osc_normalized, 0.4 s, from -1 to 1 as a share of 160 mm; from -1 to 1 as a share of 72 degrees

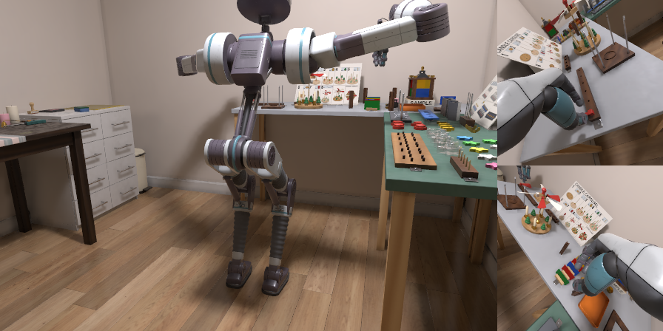R 553 -519 1058, 0 0 -100, 91 42 0, 24, tips 21 36 153, 34 80 154, 9 80 154. L 829 292 872, 0 0 -100, -7 100 0, 8, tips 22 -38 153, 24 -78 155, 9 -54 92. Base. Camera -1492 -495 1032, 91 32 -26, 33 -94 -2

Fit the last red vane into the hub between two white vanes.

[0.000, 0.000, 0.000, 0.000, 0.000, 0.000, 0.58, 0.000, 0.000, 0.000, 0.000, 0.000, 0.000, 0.000, 0.000, 0.000, -0.040, -0.012, -0.142, 0.000, 0.000, 0.000, 0.90, 0.000, -0.012, 0.000, 0.000, 0.012, 0.000, 0.000, 0.000, 0.000, 0.000, 0.000, 0.000]
